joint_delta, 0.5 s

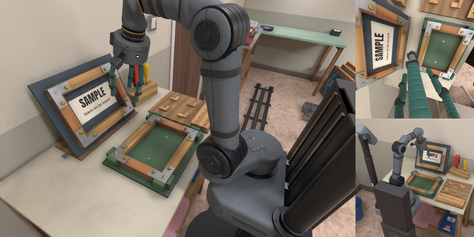R joints -54 68 7 84 -24 88 -5, 525 49 241, 25 -2 -97, -56 -82 -13, 74. Torso joints 700. Base. Camera 124 487 582, 32 -72 -62, -89 -46 7

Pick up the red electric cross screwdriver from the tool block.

R637533555410600451036500 B500500500
